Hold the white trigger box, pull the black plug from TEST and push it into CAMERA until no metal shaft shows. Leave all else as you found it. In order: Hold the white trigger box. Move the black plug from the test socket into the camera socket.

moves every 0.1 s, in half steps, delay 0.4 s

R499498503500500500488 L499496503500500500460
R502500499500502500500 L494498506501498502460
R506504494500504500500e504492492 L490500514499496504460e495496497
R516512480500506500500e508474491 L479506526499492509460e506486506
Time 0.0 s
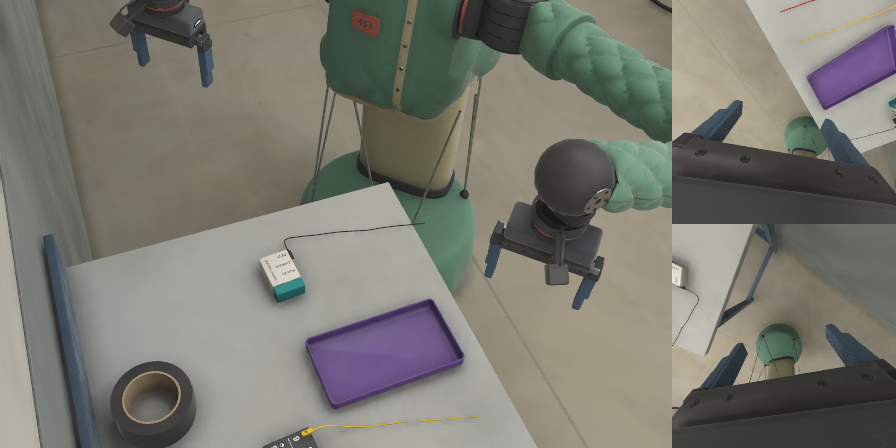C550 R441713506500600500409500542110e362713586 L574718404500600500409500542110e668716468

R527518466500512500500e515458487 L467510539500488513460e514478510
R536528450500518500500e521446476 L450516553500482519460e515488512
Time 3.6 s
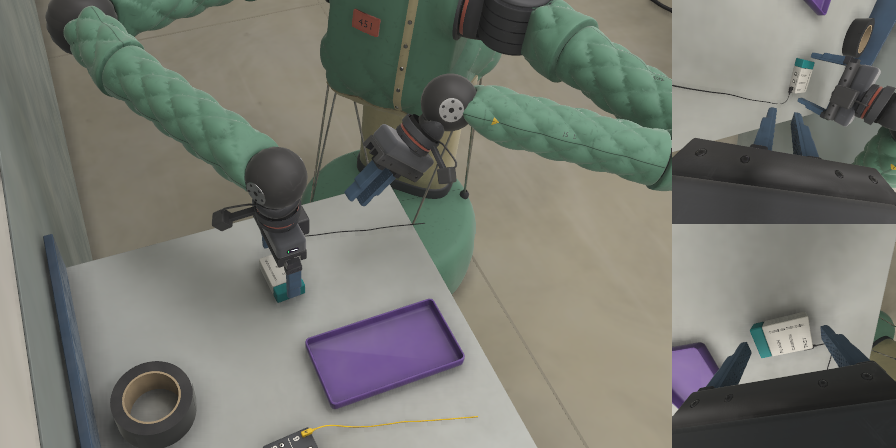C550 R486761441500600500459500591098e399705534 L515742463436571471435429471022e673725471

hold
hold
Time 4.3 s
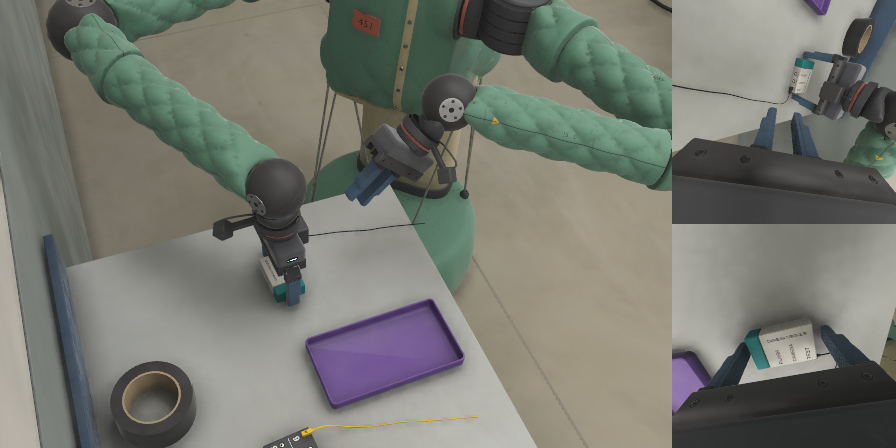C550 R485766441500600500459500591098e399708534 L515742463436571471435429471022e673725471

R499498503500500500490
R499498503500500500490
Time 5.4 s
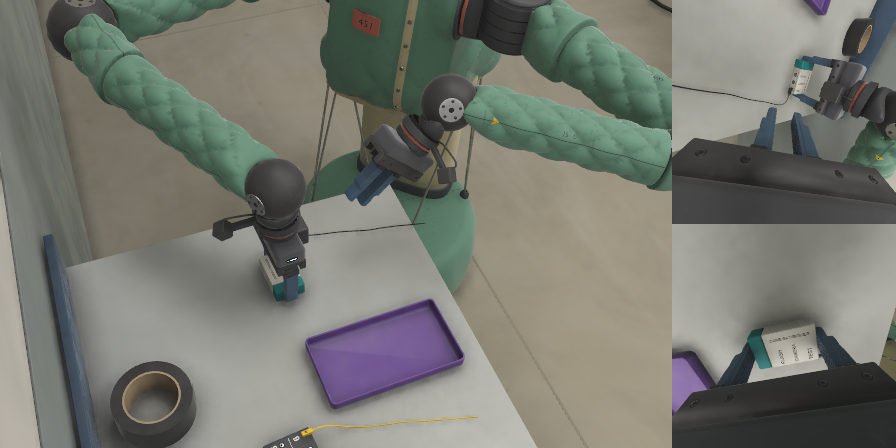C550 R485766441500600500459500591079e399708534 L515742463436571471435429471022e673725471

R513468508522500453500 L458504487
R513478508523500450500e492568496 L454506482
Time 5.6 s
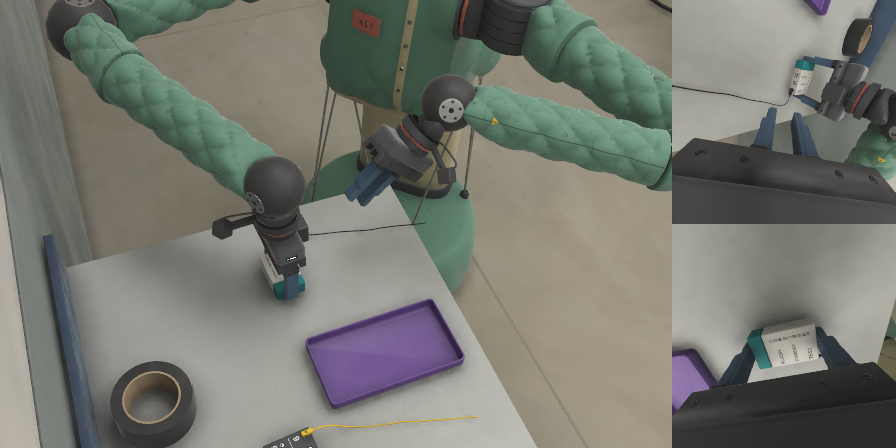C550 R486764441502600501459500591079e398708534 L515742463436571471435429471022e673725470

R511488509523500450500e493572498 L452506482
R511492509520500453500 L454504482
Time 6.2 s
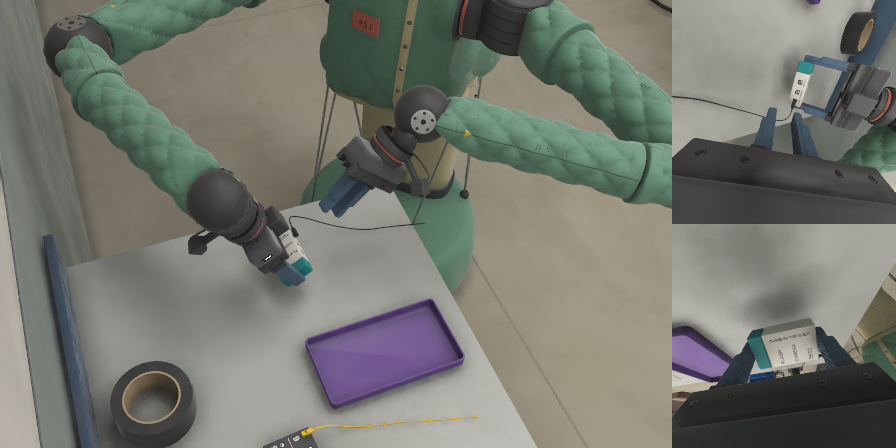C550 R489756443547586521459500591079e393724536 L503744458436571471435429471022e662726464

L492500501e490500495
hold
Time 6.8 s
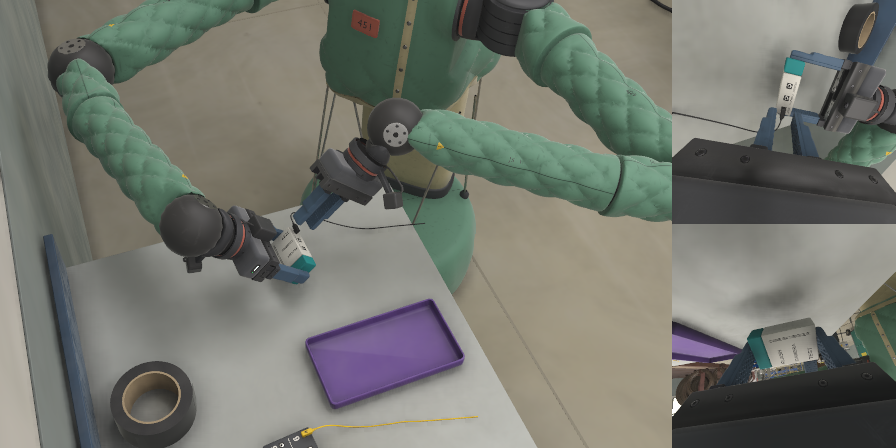C550 R491756444564571529459500591079e392734537 L494746454436571471435429471022e653727459

hold
hold
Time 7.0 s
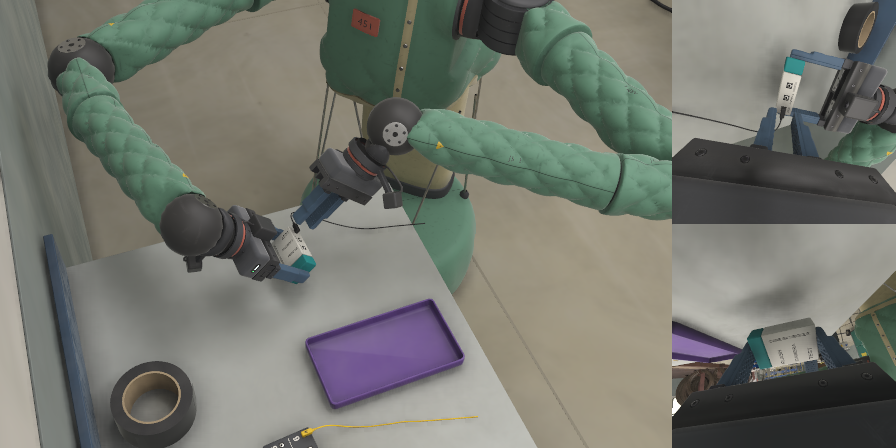C550 R491756444564571529459500591079e392734537 L494746454436571471435429471022e653727459

hold
R501496502
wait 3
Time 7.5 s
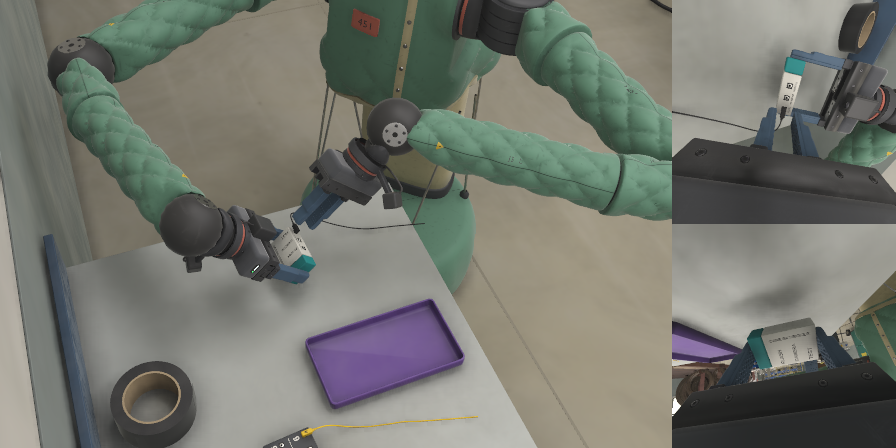C550 R491756444564571529459500591079e392734537 L494746454436571471435429471022e653727459

L496500501
L494504500
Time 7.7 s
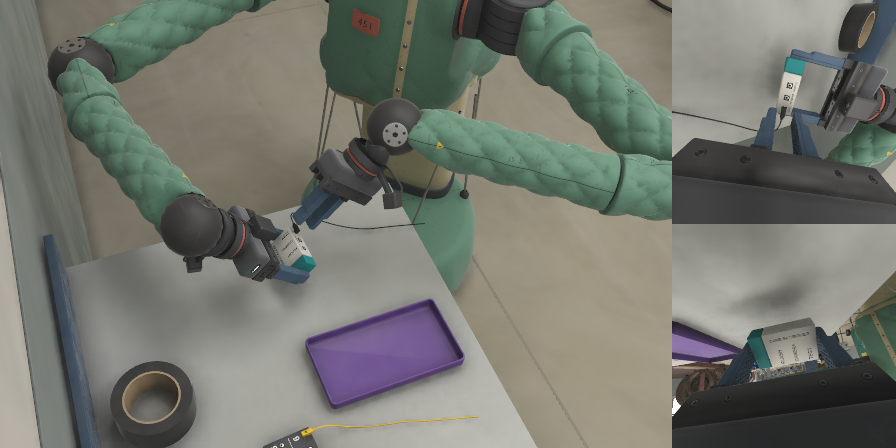C550 R491756444564571529459500591079e392734536 L494746454436571471435429471022e653727459

L489508499501500502500
L489508497
L489506499
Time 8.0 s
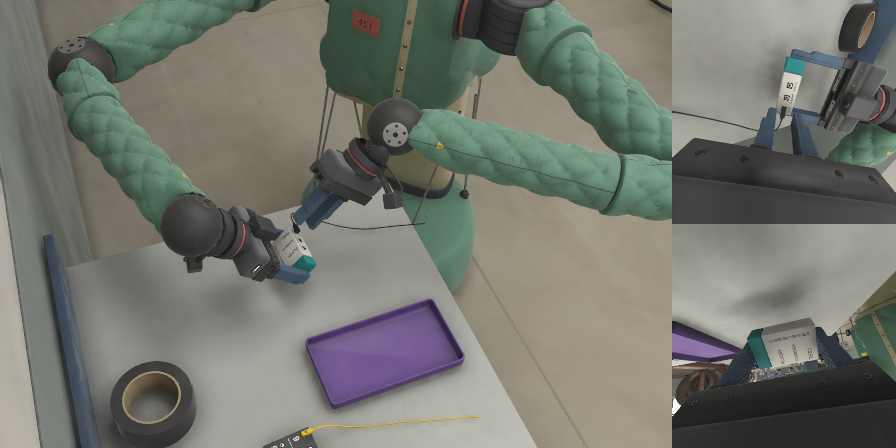C550 R491756444564571529459500591079e392734536 L494746454436571471435429471022e653727459

L492504501
L496502501
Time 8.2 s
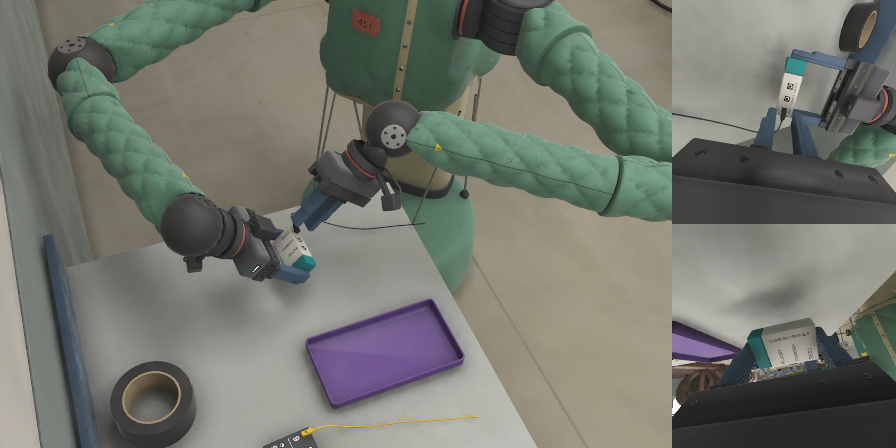C550 R491756444564571529459500591079e392734536 L493747454435571471436429471022e653727459

hold
hold
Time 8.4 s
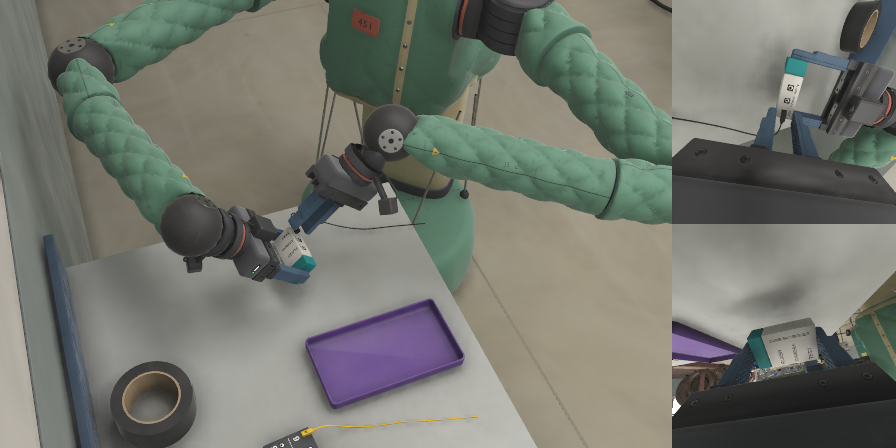C550 R491756444564571529459500591079e392734536 L492748453435570471436429471022e652728459

hold
L499496503500498500478
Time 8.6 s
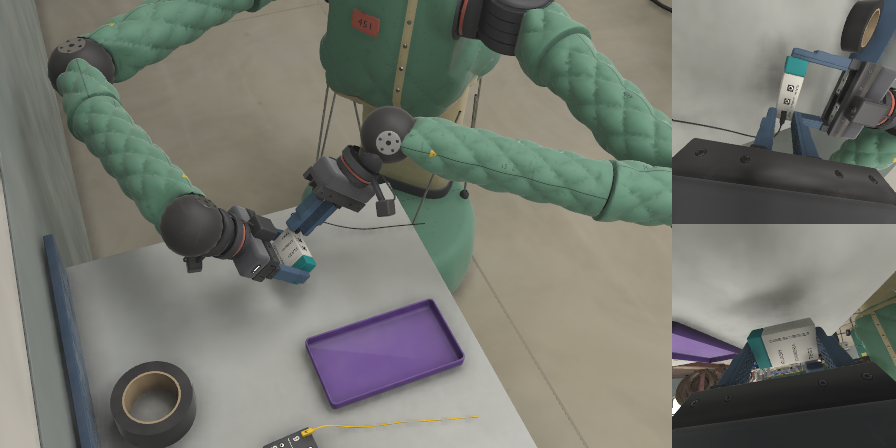C550 R491756444564571529459500591079e392734536 L491749453435570471436429471022e651728458

hold
hold
L499498503
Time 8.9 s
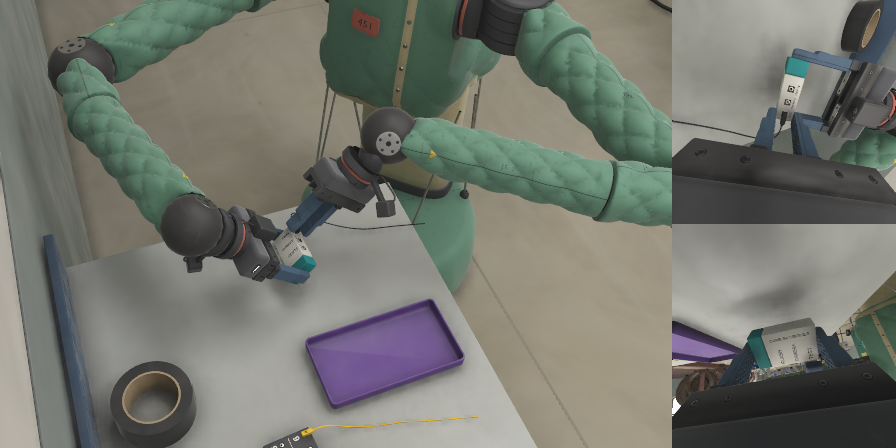C550 R491756444564571529459500591079e392734536 L492749453435570471436429471022e651729458

hold
hold
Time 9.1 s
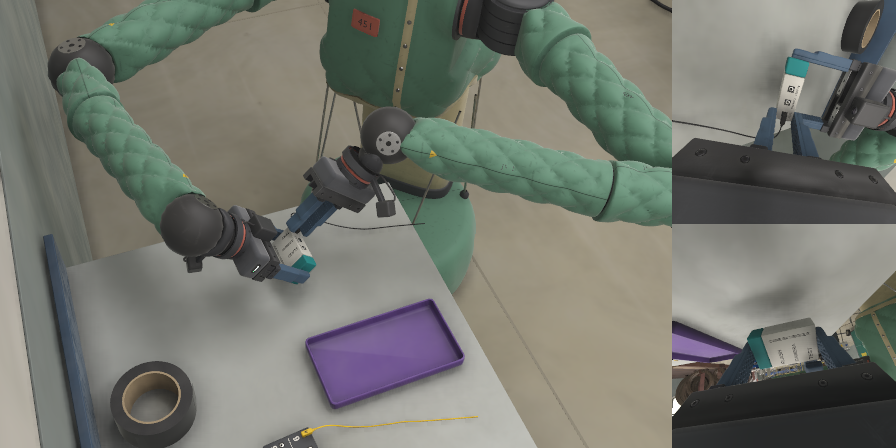C550 R491756444564571529459500591079e392734536 L492749453435570471436429471022e651729458

hold
hold
hold
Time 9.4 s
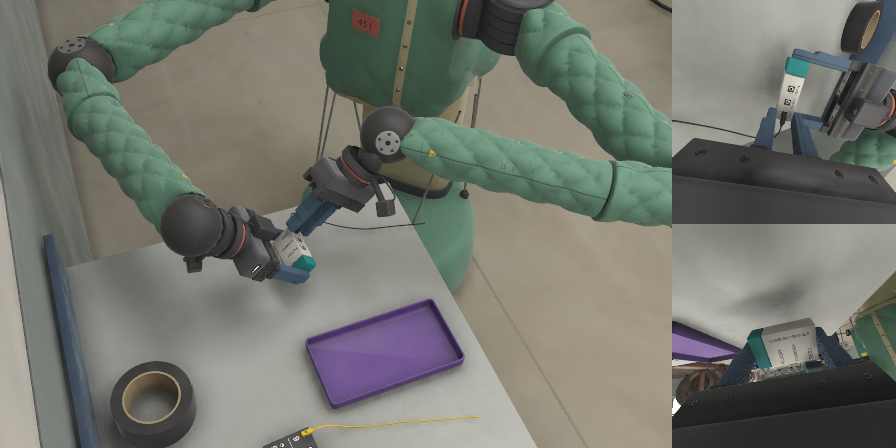C550 R491756444564571529459500591079e392734536 L491749453435570471436429470022e651729458

hold
hold
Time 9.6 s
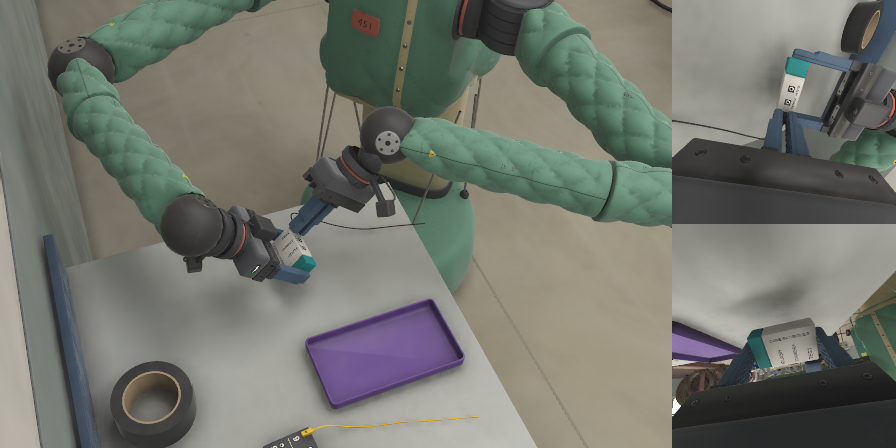C550 R491756444564571529459500591079e392734536 L491749453435570471436429470006e651729458

hold
L501494504
L504492505
R499498503 L506490506
L509486508
L511484509
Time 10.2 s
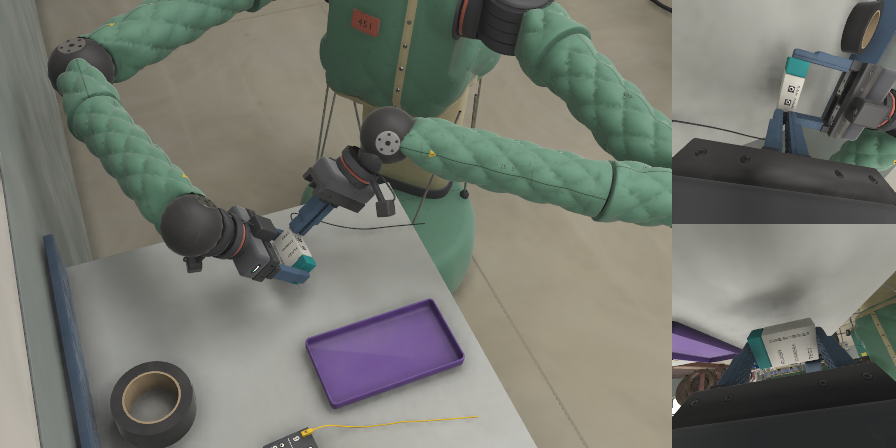C550 R491756444564571529459500591079e392734536 L491749453435570471436429470006e651729458

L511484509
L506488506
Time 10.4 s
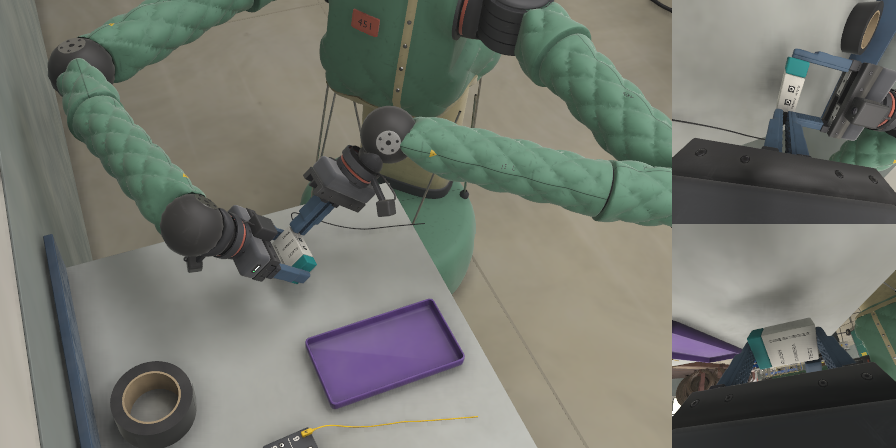C550 R492755444565571529459500591079e392734536 L492749453435570471436429470006e651728458

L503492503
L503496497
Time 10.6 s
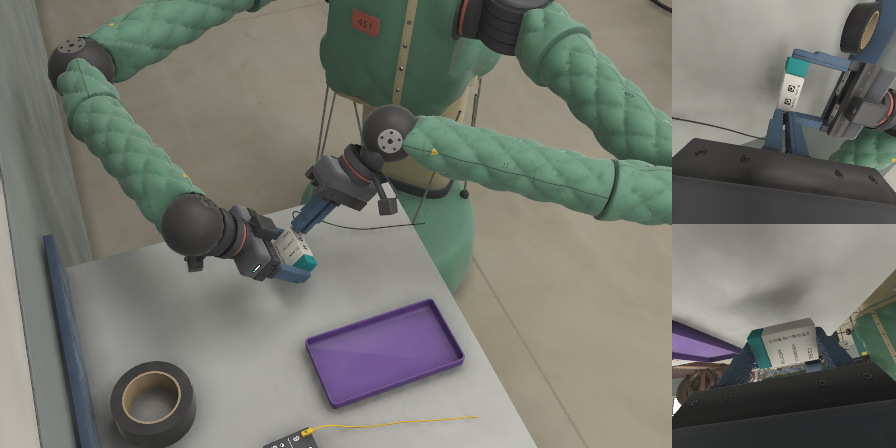C550 R492755444565571529459500591079e392734536 L493748453435570471436429470006e652728459

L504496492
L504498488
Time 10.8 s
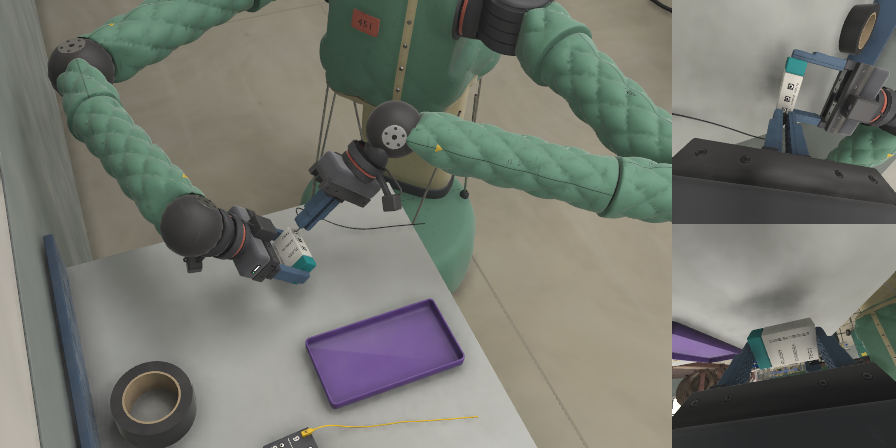C550 R491756444564571529459500591079e392734536 L494747454435570470436429470006e653728459

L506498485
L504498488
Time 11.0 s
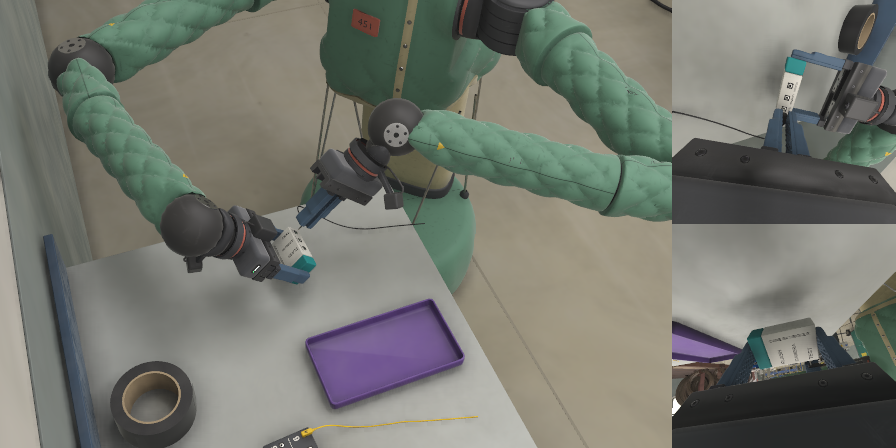C550 R491756444564571529459500591079e392734536 L494746454435570471436429470007e653727459

L501498496
L498500501
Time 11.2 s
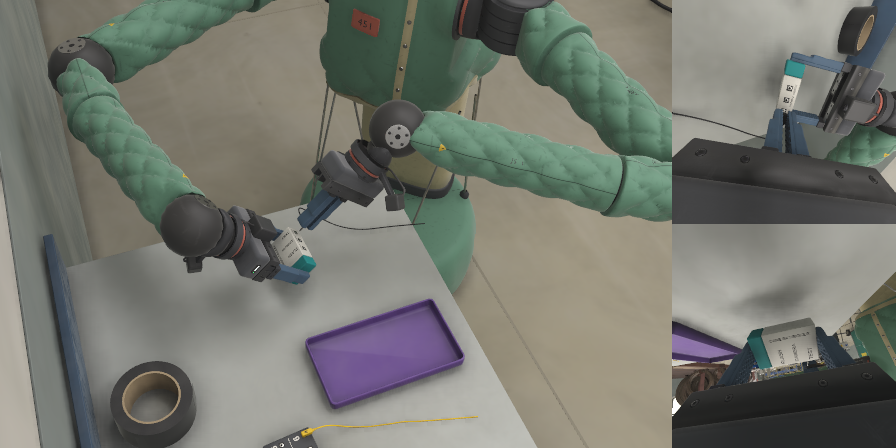C550 R491756444564571529459500591079e392734536 L495746453435570471436429471006e654728460

L496500501
hold
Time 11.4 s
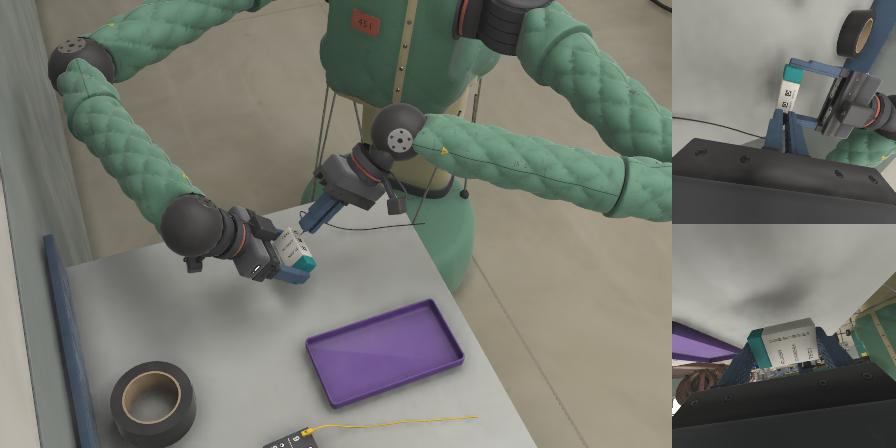C550 R491756444564571529459500591079e392734536 L496746451435570471436429470006e655728460

hold
hold
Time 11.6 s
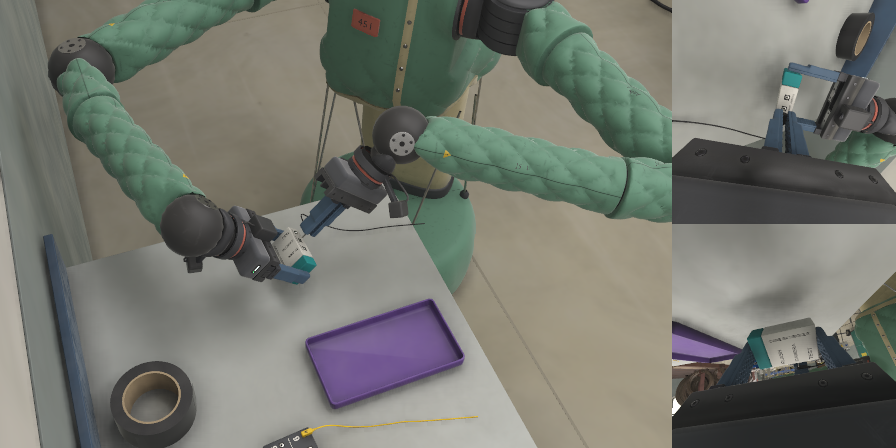C550 R491756444564571529459500591079e392734536 L496746450435570471436429470006e655728460

L499498503
L497500503
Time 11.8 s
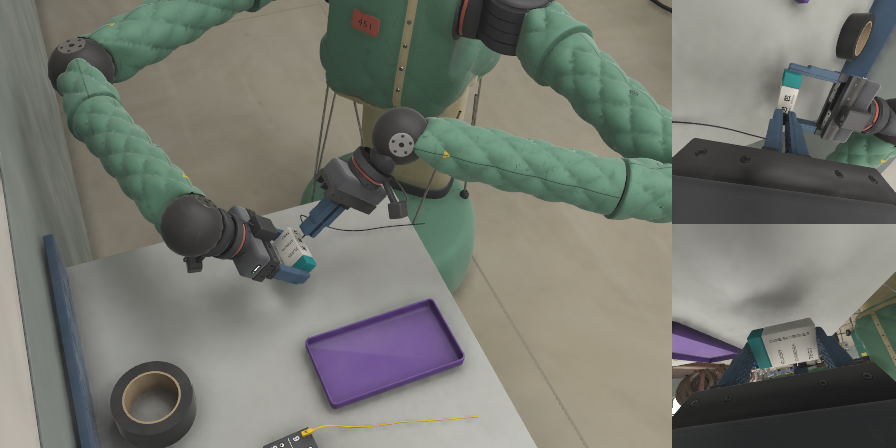C550 R491756444564571529459500591079e392734536 L496747450435570471436429470006e655728460

L496502501
L494502500
L492504501
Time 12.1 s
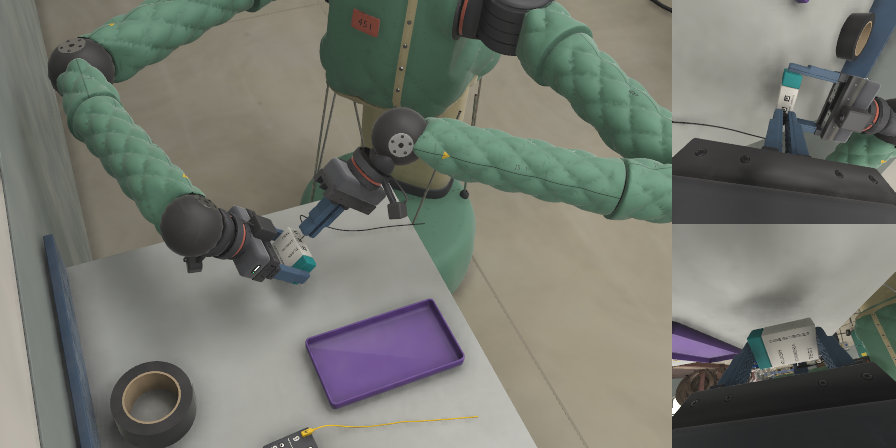C550 R491756444564571529459500591079e392734536 L496747450435570471436429470006e655728460

L491506499
L489508497
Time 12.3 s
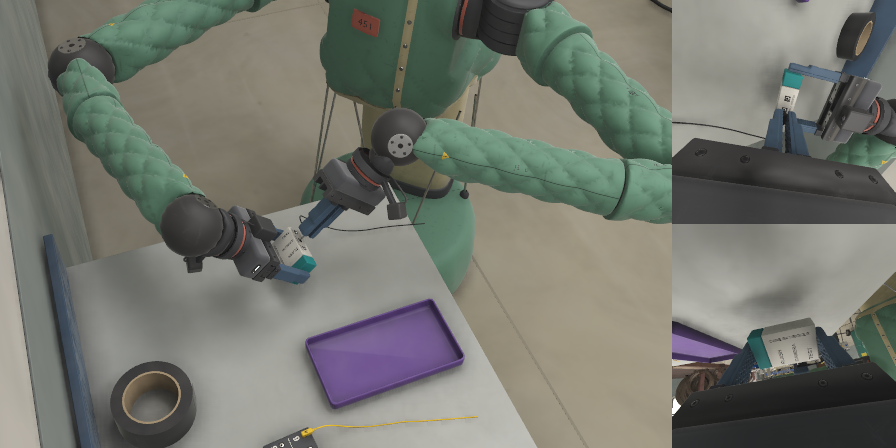C550 R491756444564571529459500591079e392734536 L495747450435570471436429470006e655729460

L489510497
L487510498
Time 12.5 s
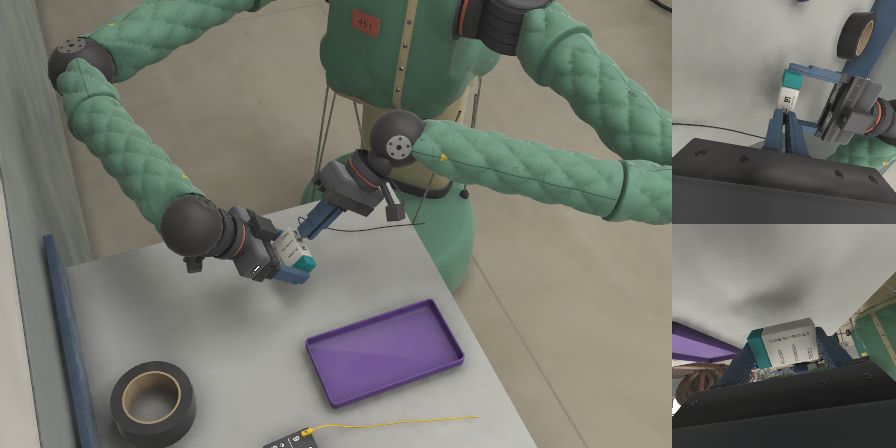C550 R491756444564571529459500591079e392734536 L495748450435570471436429470006e654729460

R504492505501500497500 L487510498e483504493
L489508497
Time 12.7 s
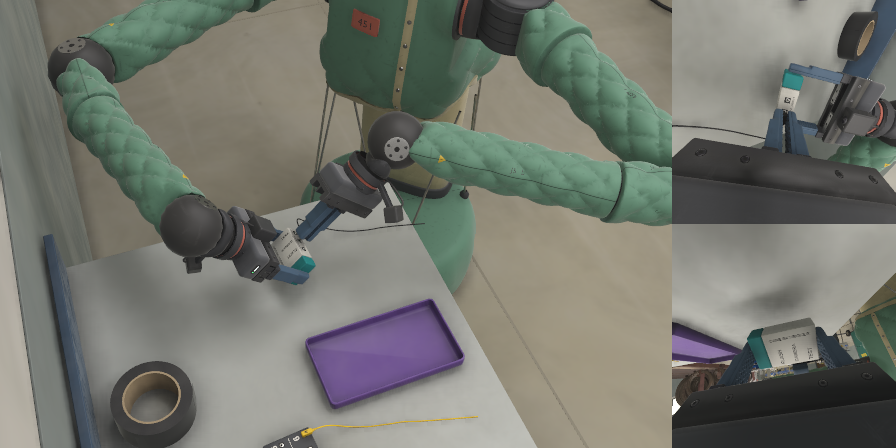C550 R491756444564571529459500591079e392734536 L494749449435570471436429470006e654729459

hold
L496500501
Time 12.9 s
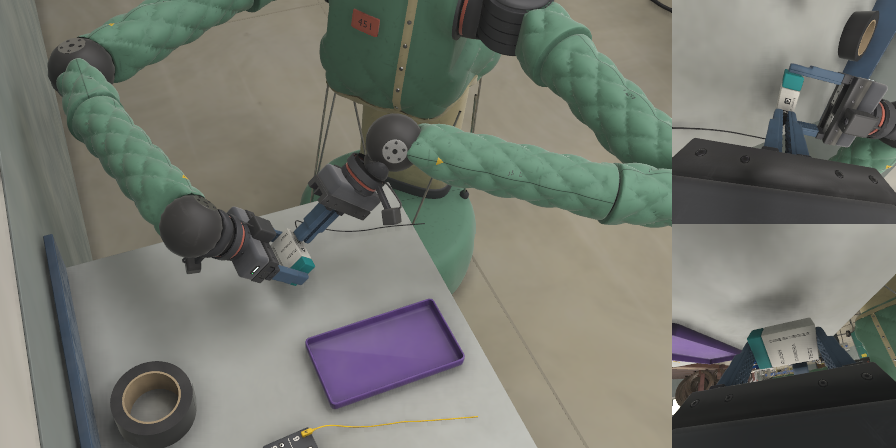C550 R491756444564571529459500591079e392734536 L493749449435570470436429470006e653730459

L501496504
L504492505
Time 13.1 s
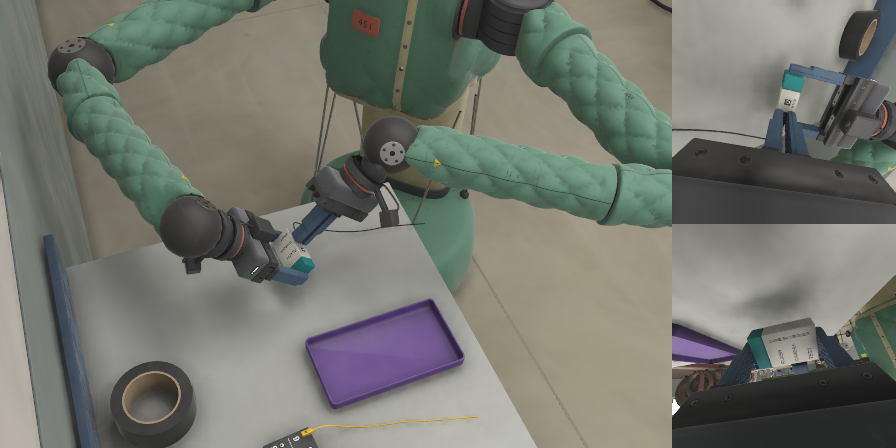C550 R491756444564571529459500591079e392734536 L493750449435570470436429470006e652729459

L504492505
L501494504
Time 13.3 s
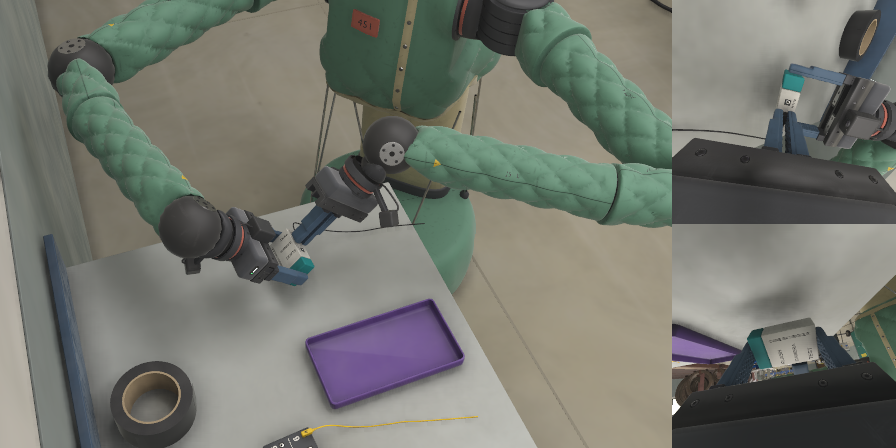C550 R491756444564571529459500591079e392734536 L493750449435570471436429470006e652729459

hold
hold
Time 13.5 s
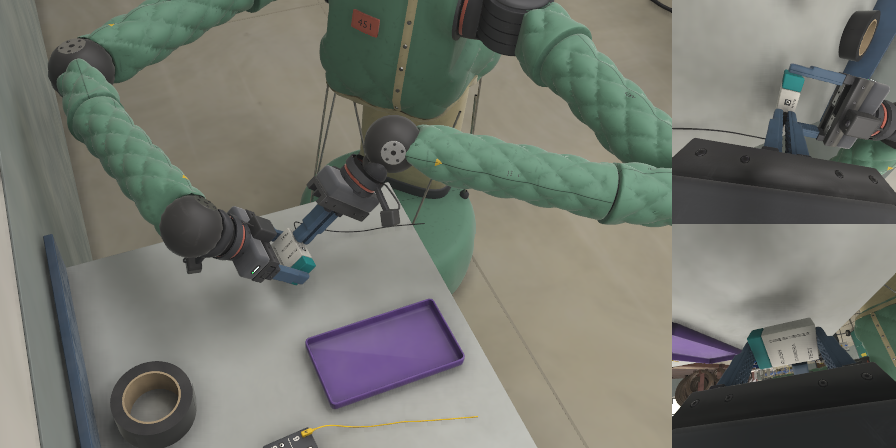C550 R491756444564571529459500591079e392734536 L493750449435570470436429470006e653729459

L501494504500500500514
hold
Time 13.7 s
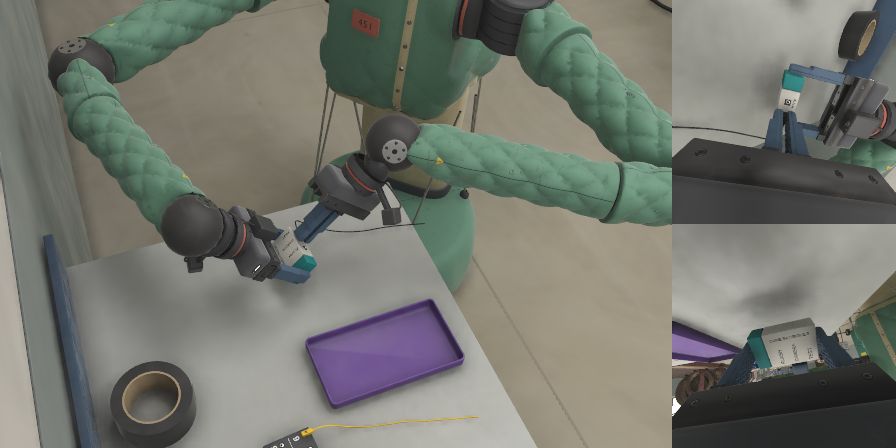C550 R491756444565571529459500591079e392734536 L494749449435570471436429470006e653729459

hold
L499498503
hold
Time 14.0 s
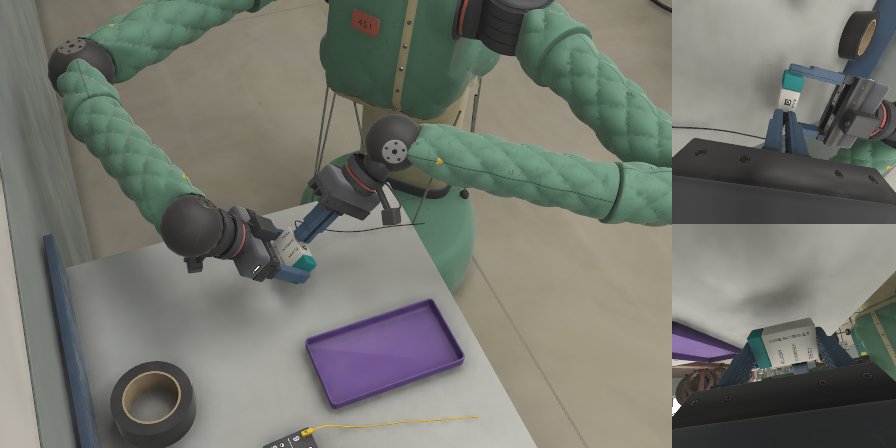C550 R491756444565570529459500591079e392734536 L494749449435570471436429470006e653729459

hold
L499496503
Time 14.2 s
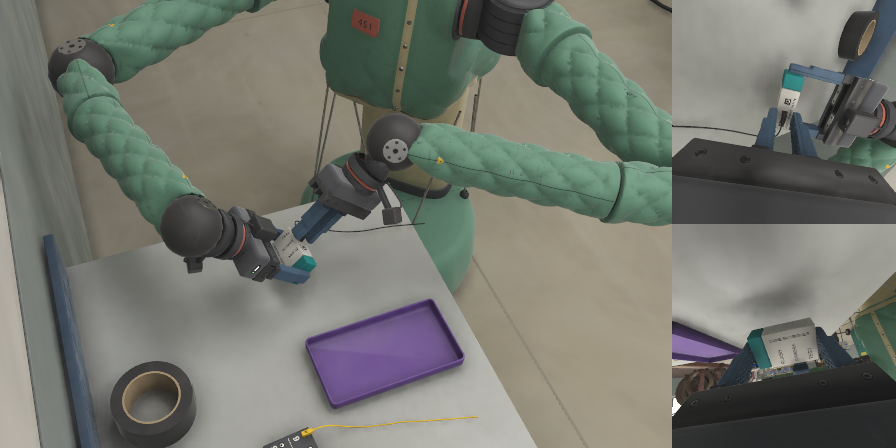C550 R491756444565571529459500591079e392734536 L494749449435570471436429470020e653729459

hold
hold
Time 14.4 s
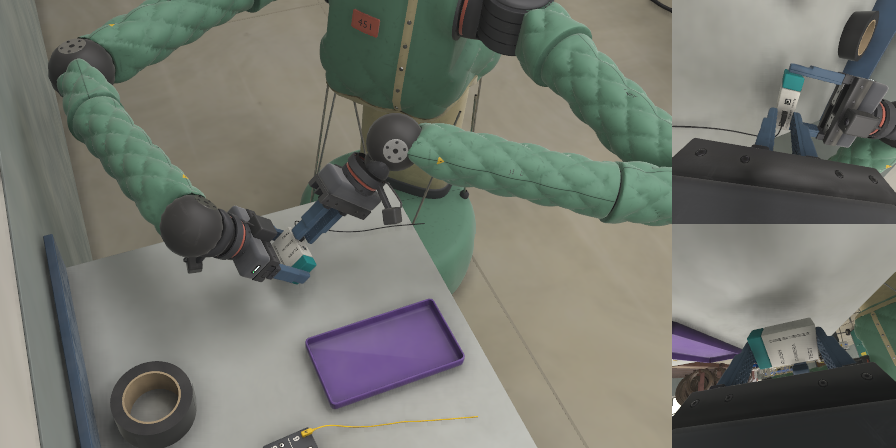C550 R491756444565571529459500591079e392734536 L494749449435570471436429470020e653729459

L504492505
L509488508
L514482510
R499496503499500503500 L520478515
R498498501496500508500 L528480522
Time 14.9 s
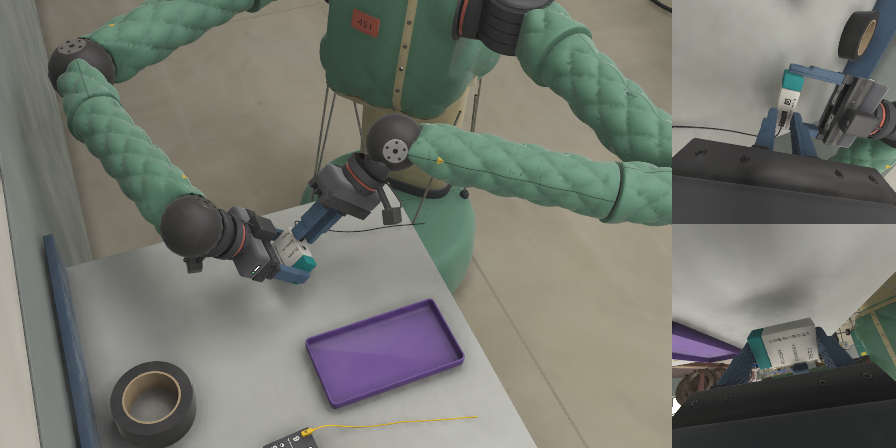C550 R491756444565571529459500591079e392734536 L494749449435570471436429470020e653729459

R496498501493500517500 L537482528
R491500499486500532500 L542484532499502498500
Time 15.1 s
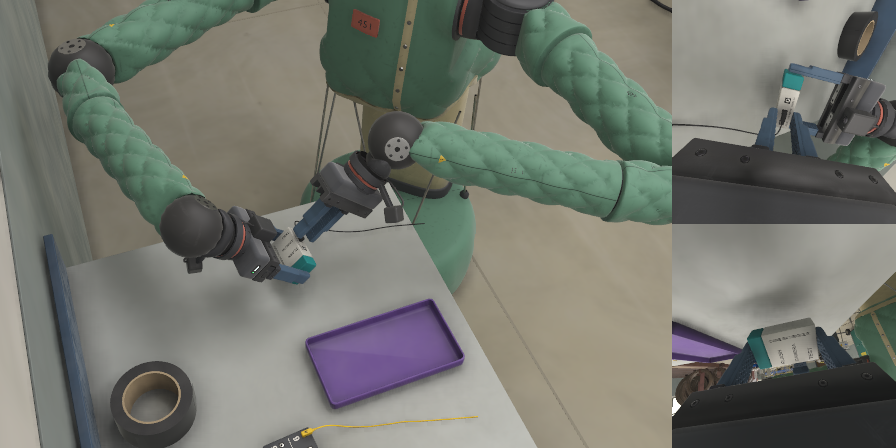C550 R491756444565571529459500591079e392734536 L495748450435570471436429470020e654729460

R489502497479500543500 L546484535e537494521
R486502496476500548500 L544486538e539494523
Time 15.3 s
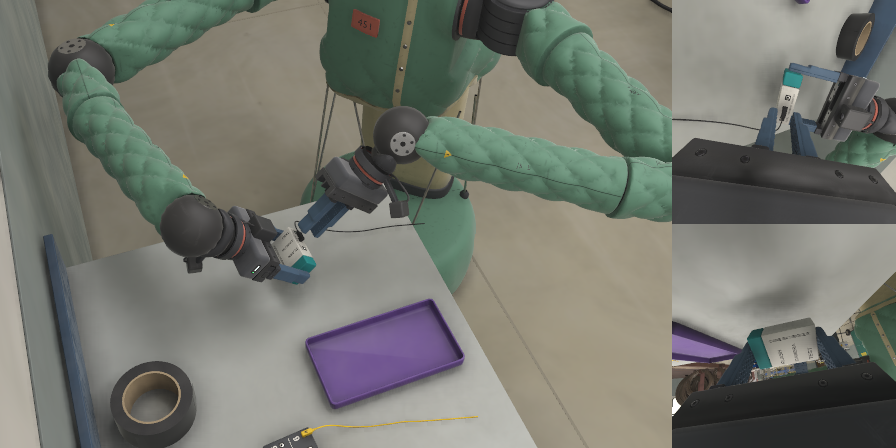C550 R491756444564571529459500591079e392734536 L497746451435570471436429470020e656728461

R484506495477500552500 L542488537
R484512495477500552500 L535490528
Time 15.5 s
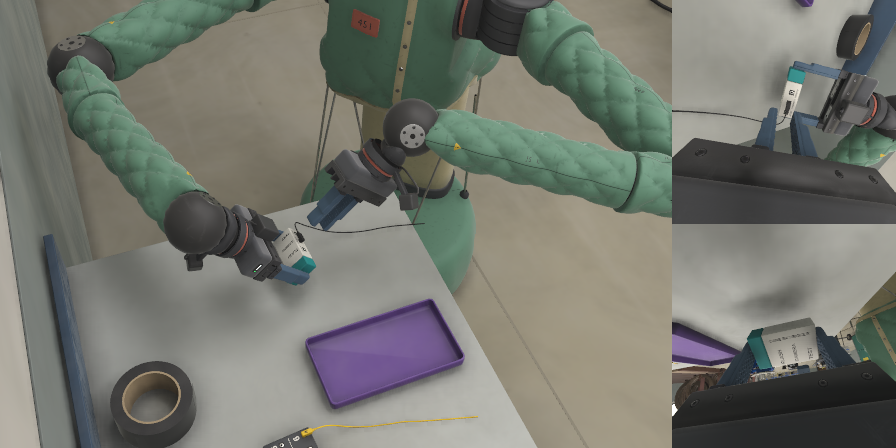C550 R491756444560575527459500591079e393731536 L501744454435570471436429470020e660727463

R485520494478500547500 L526492521
R488524496482500535500 L513494513
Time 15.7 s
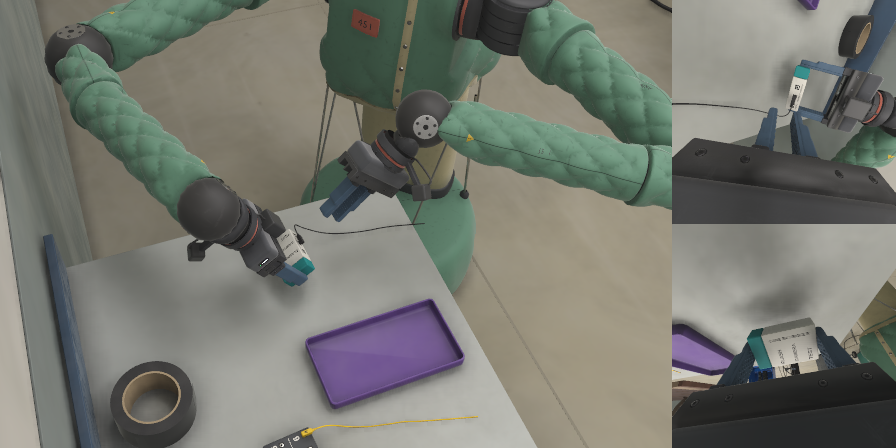C550 R490757443547586521459500591079e393724536 L506743457435571471436429471020e665726465

R491522499489500523500
R494520502494500513500
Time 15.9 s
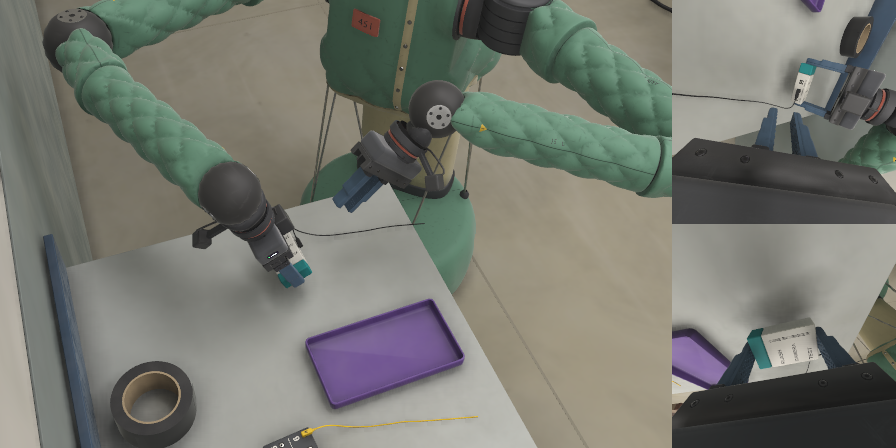C550 R488758443529595513459500591079e395716535 L511742461435570471436429471020e670726468

R499514503
R499508503
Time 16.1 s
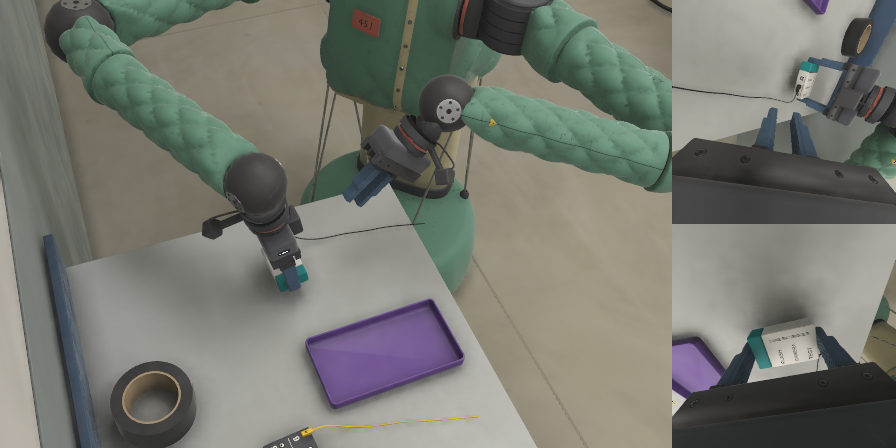C550 R487760442511599505459500591079e397710534 L514741463435570471436429471020e673726470

R499502503
hold
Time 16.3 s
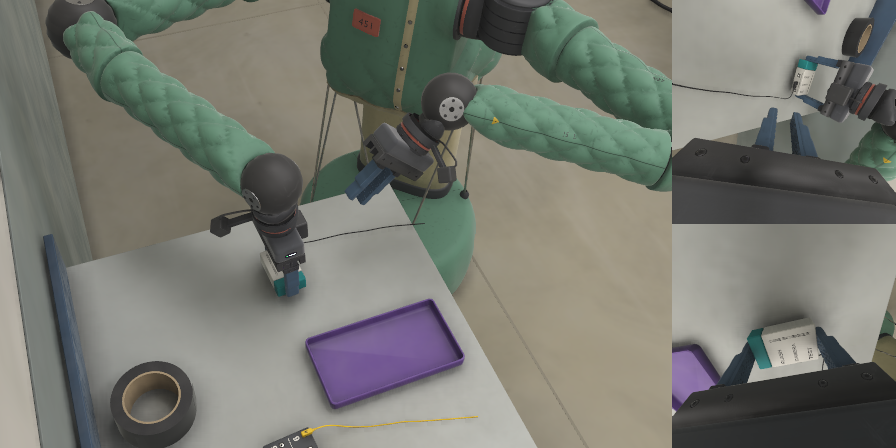C550 R486763441502600501459500591079e399707534 L515741464435571471436429471020e673726470

hold
hold
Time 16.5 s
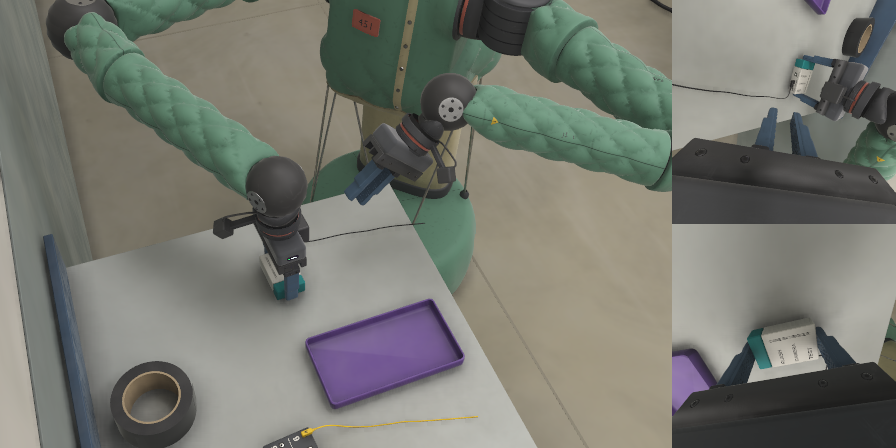C550 R486765441500600500459500591079e399708534 L515741463435571471436429471020e673726470

hold
L497498503
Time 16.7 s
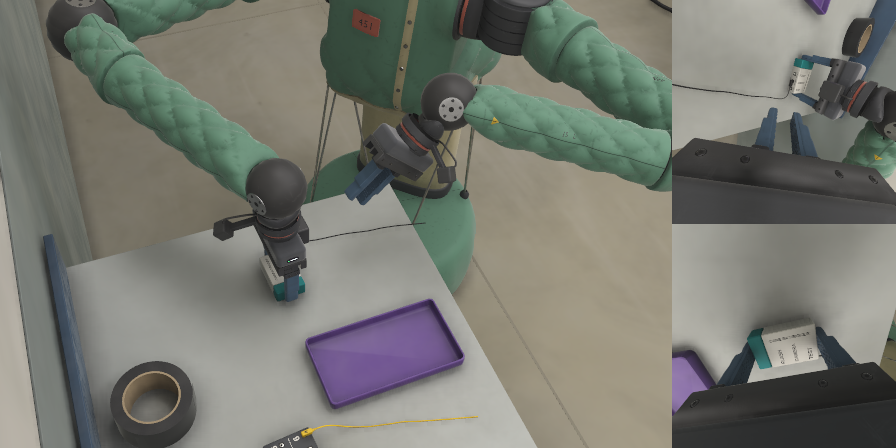C550 R486766441500600500459500591079e399708534 L515741464435571471436429471020e673726470

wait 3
R501500502500500500519
hold
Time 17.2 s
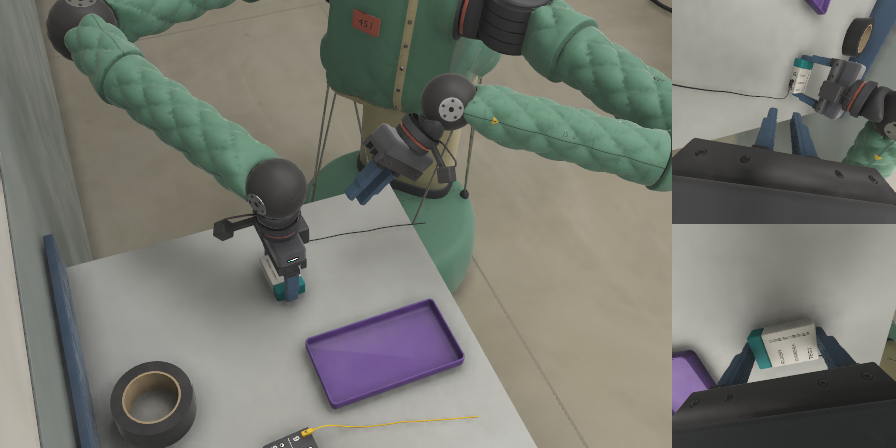C550 R486766441500600500459500591079e399708533 L515741464435571471436429471020e673726470

hold
R499496503
R499488504 L499496503
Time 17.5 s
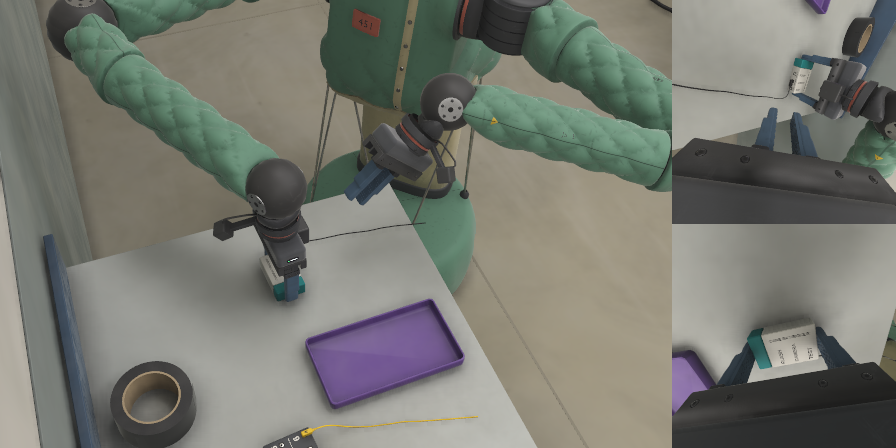C550 R486766441500600500459500591079e399708534 L515741464435571471436429471020e673726470

R499474504
R499454503e509482497
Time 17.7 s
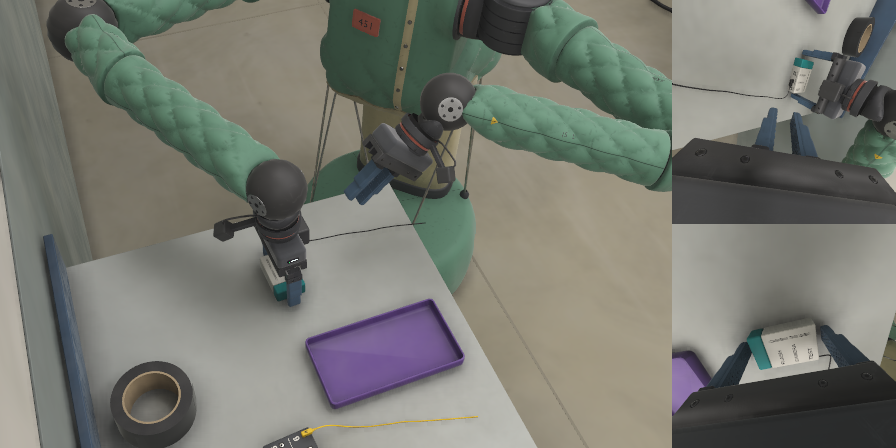C550 R486766441500600500459500591098e399708533 L515741464435571471436429471020e673726470

R499432503e512470498
R499422503e512472498
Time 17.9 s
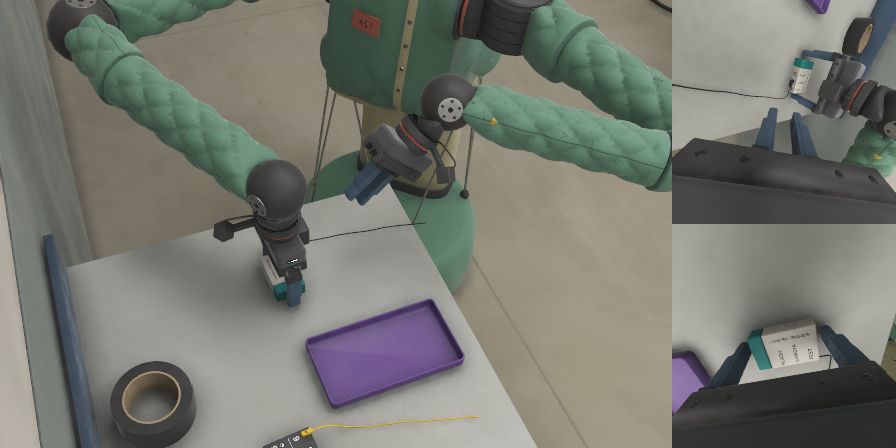C550 R486766441500600500459500591098e399708533 L515741463435571471436429471020e673726470

R499416503e514470497
R499430503e514474497
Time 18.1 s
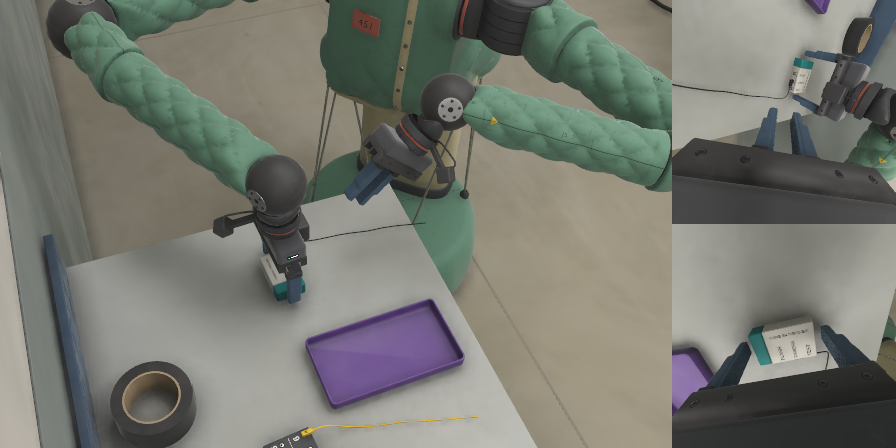C550 R486763441500600500459500591098e399707534 L515741463435571471436429471020e673726470

R501446502
R501470502
